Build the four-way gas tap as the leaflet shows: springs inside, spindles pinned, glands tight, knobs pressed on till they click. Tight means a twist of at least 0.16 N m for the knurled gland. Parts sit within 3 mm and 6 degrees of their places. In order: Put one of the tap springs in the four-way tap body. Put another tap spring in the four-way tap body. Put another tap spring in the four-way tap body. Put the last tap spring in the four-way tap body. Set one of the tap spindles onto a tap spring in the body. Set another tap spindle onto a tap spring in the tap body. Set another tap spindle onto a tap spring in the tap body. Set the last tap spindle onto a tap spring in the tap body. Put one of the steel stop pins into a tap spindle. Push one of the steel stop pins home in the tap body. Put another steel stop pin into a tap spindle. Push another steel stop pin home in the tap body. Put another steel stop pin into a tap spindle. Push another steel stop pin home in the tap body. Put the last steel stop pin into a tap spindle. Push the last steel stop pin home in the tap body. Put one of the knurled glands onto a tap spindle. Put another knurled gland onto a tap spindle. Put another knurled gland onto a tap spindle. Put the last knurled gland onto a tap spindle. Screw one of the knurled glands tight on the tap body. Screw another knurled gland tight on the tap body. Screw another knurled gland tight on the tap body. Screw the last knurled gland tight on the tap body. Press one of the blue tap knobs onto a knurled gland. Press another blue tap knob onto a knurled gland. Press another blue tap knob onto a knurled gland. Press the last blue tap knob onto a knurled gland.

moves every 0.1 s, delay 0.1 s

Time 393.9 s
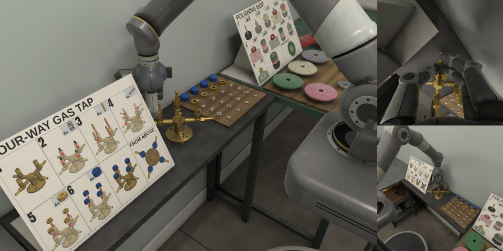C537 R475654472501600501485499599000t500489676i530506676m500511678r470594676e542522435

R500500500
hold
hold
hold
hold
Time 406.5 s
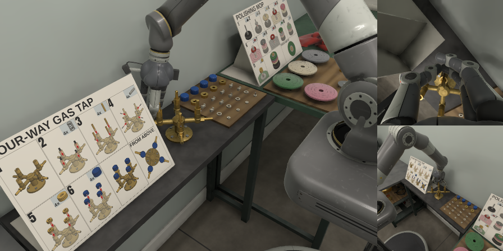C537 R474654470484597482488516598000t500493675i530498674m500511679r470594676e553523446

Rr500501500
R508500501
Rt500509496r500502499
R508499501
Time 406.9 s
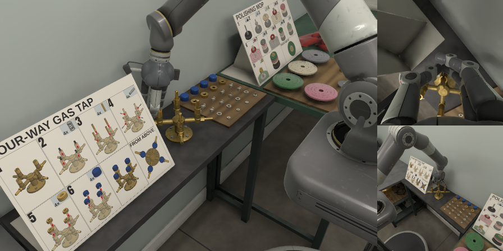C537 R475654470484597482488516598000t500494675i530498674m500512679r470595676e553523446

Rt500508496m500486495
Rt500510495i500499500m500484494
Rt500507496m500483493
R505498501r500499501
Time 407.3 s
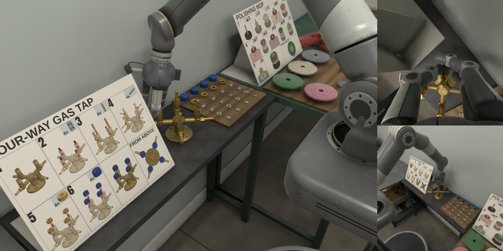C537 R476654470484597482488516598000t500497673i530497674m500513680r470596675e553523446

Rt500506497m500482492
hold
R505498501
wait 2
R503498501
R501498500t500504498m500486495
Rt500502499m500496498
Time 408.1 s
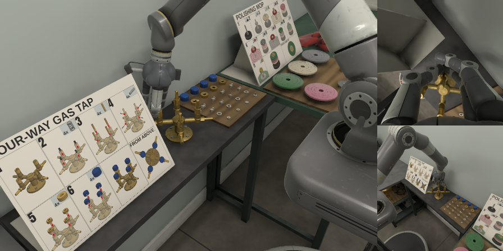C537 R476654470484597482488516598000t500497673i530497674m500513680r470595676e553523446

Rt500499500i500501500m500501500
Rt500498500i500503500m500502500
Rt500496500i500504500m500503499
Rt500495500i500505500m500503499
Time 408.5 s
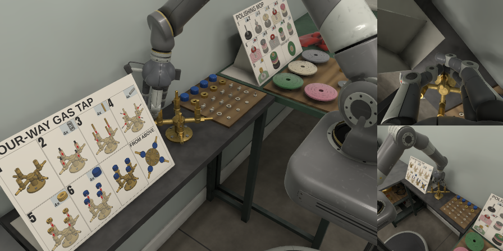C537 R476654470484597482489516598000t500495673i530498674m500516681r470595676e553523446

Rt500491501i500511502m500503498r500514492
Rt500491502i500512504m500502498r500519489
Rt500492502i500511504m500500498r500523485
Rm500499498r500517488
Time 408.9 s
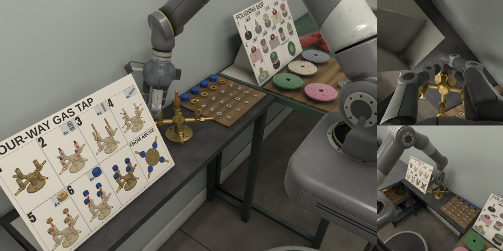C537 R476653470484597482489516598008t500487674i530509676m500519679r470609669e553523446

R500500500499500500500t500497501i500504501m500498498r500511491
R498500501497500501500m500497499r500507495
R497499502496500503500
R496499500495499503500m500497500
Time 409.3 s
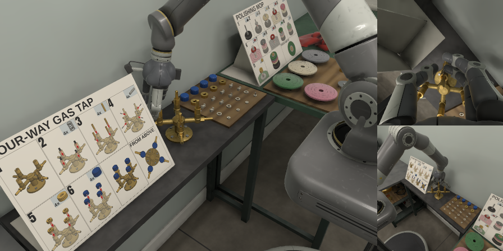C537 R475654470483596480489519598010t500484676i530514678m500518677r470624658e554524448

R495498498494499503500m500497500
R496499497495500502500
R498499498497500502500m500500501
R500499499
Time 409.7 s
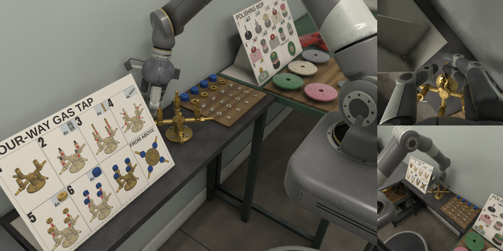C537 R474653469480594472487525596008t500484676i530515678m500515677r470624657e556526451

R501499499499500500500m500500501
hold
hold
hold
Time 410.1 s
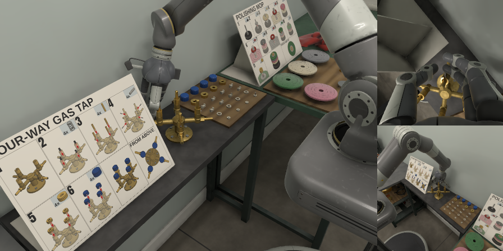C537 R474653469479594471487526596008t500484676i530515678m500515678r470624657e556526452

hold
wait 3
R500500499
hold
R501500499
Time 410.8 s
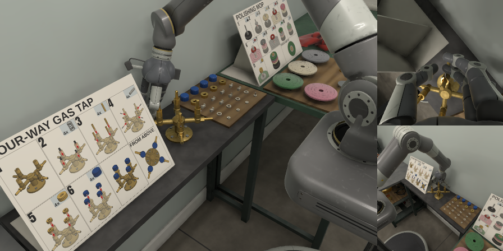C537 R474653469479594471487526596008t500484676i530515678m500515678r470624657e556526452

R502500500
R502499500
R503499500
Rm500499499
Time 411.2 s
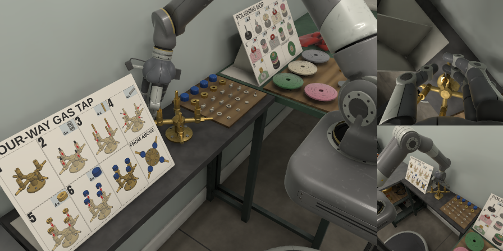C537 R474653469479594471486526596009t500484676i530515678m500516679r470624657e556526451

R503500501m500499499
R504500501
R504500501m500498499
R505500501
hold
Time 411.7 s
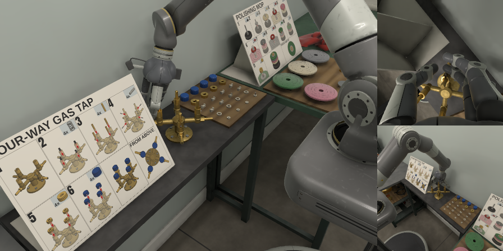C537 R475652469479593471486526595010t500484676i530515678m500517679r470624657e557526451

R506501502m500497498
hold
R506500501m500496498
R506500501
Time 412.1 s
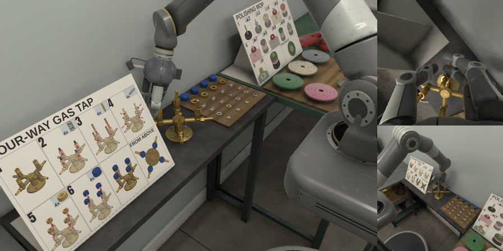C537 R475652469479593471486526595010t500484676i530515678m500517678r470624657e557526452

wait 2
Rm500495498
R506501502
R506501503
Rm500495498
hold
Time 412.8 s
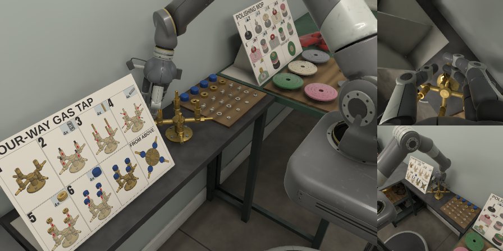C537 R475653469479593471486526595008t500484676i530515678m500515678r470624657e557526452

R507500502
hold
Rm500495498
hold
Rm500495499
hold
hold
Rm500495498
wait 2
R507501502501499499500
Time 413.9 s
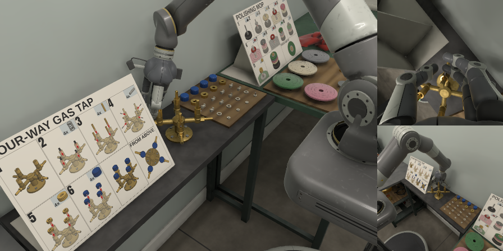C537 R475653469479593471486526595008t500484676i530515678m500515679r470624657e557526452

R507501502502498500500
R507501501502497500500m500495497
R507500501502497499500
R507501502502497499500
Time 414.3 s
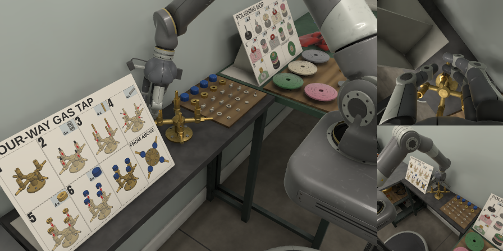C537 R475653469479594473481524595008t500484676i530515678m500515678r470624657e557525451

R507501502502497500500m500496498
R507500502502497500500
R507500502502498499500
R507500502502499499500
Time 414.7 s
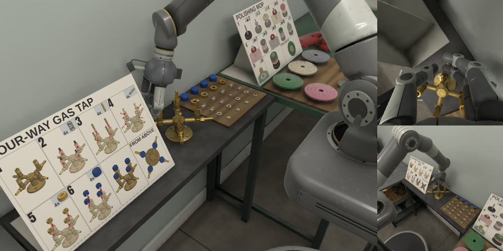C537 R476653469480595474475521595008t500484676i530515678m500515678r470624657e557525451

R507500502
hold
R506500502
hold
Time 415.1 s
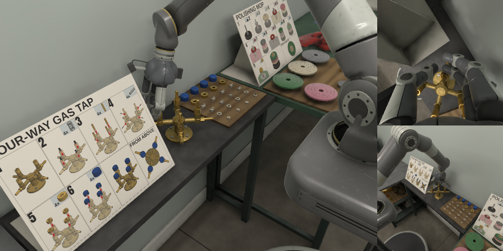C537 R476653469480595475474519595008t500484676i530515678m500515678r470624657e557524451

R507501502
hold
hold
hold
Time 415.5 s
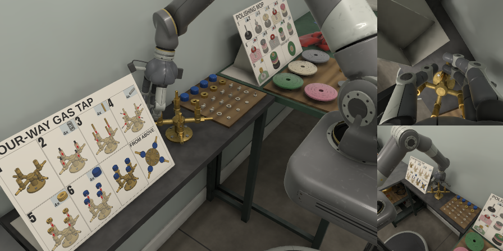C537 R476653469480595475474519595008t500484676i530515678m500515678r470624657e557524451

R502500501
R498500500500502499500
R496499500500506500500
R496497500500510500500
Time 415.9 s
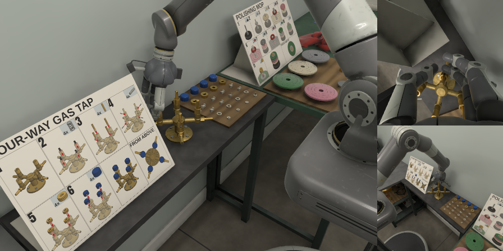C537 R475653469480595476478520596005t500484676i530515678m500512677r470624657e557524450

R497495500500509500500m500499500
R498495500500506500500m500503501
Rm500504502
hold
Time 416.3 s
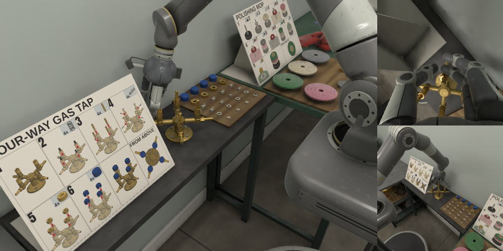C537 R474651469478595478488520597006t500484676i530515678m500513677r470624657e557523448

Rt500499500
hold
R501498500
R501491502
R502482504
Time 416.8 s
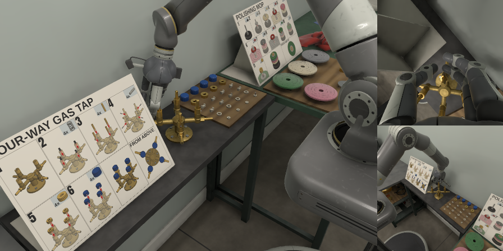C537 R474651469478595478488520597009t500483676i530515678m500515678r470624657e557522448

R504473504501499500500
R507470503503497499500
R512475500507493498500
R517483497511488496500
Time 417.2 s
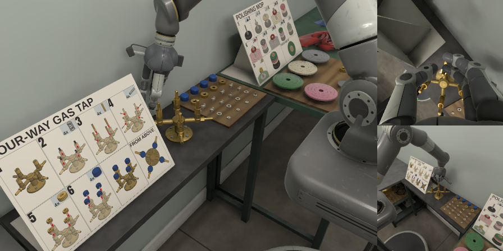C537 R477639471479596481484516598009t500483676i530515678m500515678r470624657e561515441

R519487496512486496500
R519489497511486496500
R519490499511486495500e508487483
R518492500511486495500
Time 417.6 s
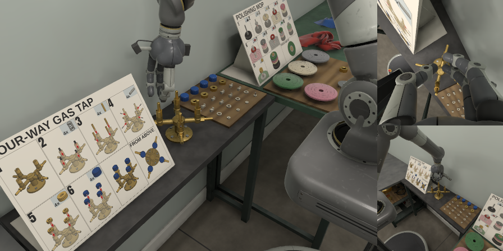C537 R486633470487599495465500594009t500483676i530515678m500515678r470624657e565507432

R517493501510486495500
R517494502509485495500
R517495504509484495500
R516496505509485495500
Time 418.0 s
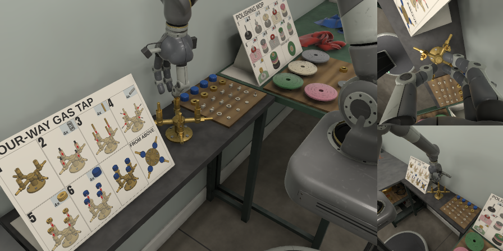C537 R494630471493599508444490582009t500483676i530515678m500515678r470624657e568503425

R515497505508485495500
R515497506508484495500
R515496507508484495500
R515496507507485494500
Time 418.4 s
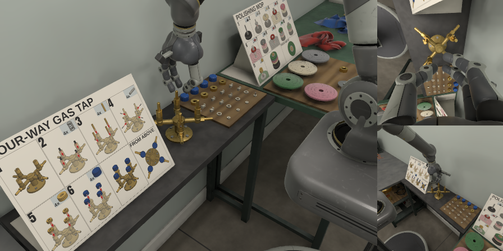C537 R501629474497598519425485564009t500483676i530515678m500515678r470624657e571500420

R516497508507485494500
R516498508507484494500
R516498508507484493500
R515498509506485493500
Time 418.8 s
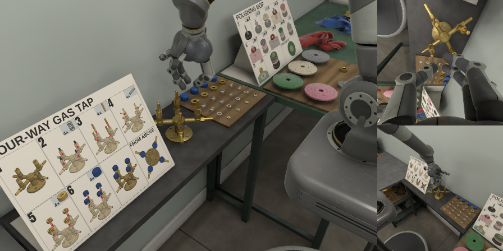C537 R508627478499596530410486542009t500483676i530515678m500515678r470624657e573499417

R515498509506485492500
R517498509506485492500
R516499509505485492500
R516499509504485491500
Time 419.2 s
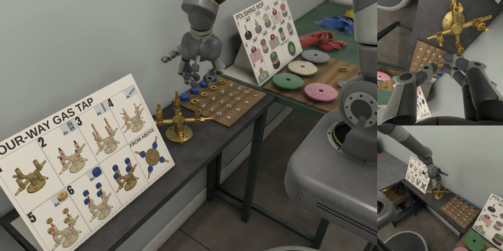C537 R515627482502592538402495518009t500483676i530515678m500515678r470624657e575497415

R516500510504485490500
R516500509505486489500
R517501509504486489500
R517501509503487488500
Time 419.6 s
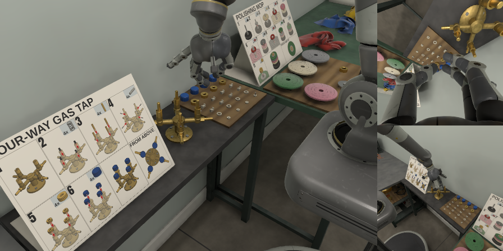C537 R522627486507589545401510495009t500483676i530515678m500515678r470624657e576497414

R517502510503487488500
R517502510503487488500
R517502510503487487500
R517502509503488487500
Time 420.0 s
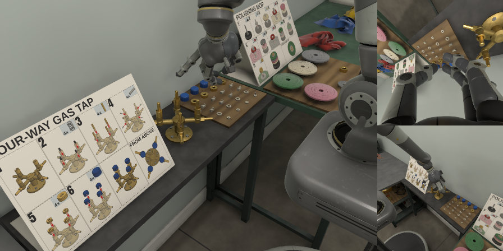C537 R530627491513585550408529475009t500483676i530515678m500515678r470624657e575497415

R517503509502488487500
R515504509501488486500
R515504509501488486500
R514504509501488486500
